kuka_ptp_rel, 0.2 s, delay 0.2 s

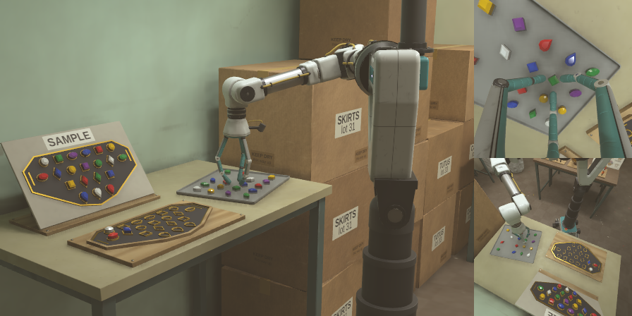R joints 74 86 -87 113 83 -77 -49, 436 -519 39, 0 0 -100, 24 97 0, 33, tips 0 -23 200, 19 11 199, -20 12 200. Torso joints 387. Base. Camera 156 1377 569, 14 -96 -23, -99 -15 0

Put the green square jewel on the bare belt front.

PTP_REL {A1 -0.82, A2 -0.20, A3 -0.41, A4 -0.31, A5 -0.54, A6 1.12, A7 0.05}
